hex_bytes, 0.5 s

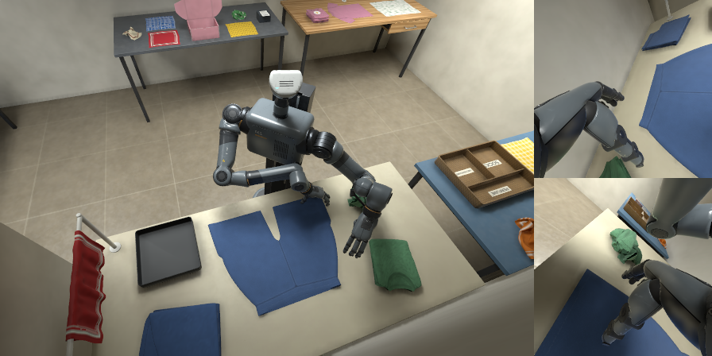R 285 1153 701, 4 100 -7, 99 -3 14, 96, tips 17 -13 122, 29 106 123, 6 107 125, -18 107 121. L 376 980 422, 0 100 0, 42 0 91, 96, tips 17 13 122, 29 -106 123, 6 -107 125, -18 -107 121. Base. Camera 1252, 3 81 59, 100 -4 0

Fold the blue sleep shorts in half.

8F07F97E08538C87D8000800800800800800800800800800800800800800800800800800800000800800800800800800800800800800800800800800800
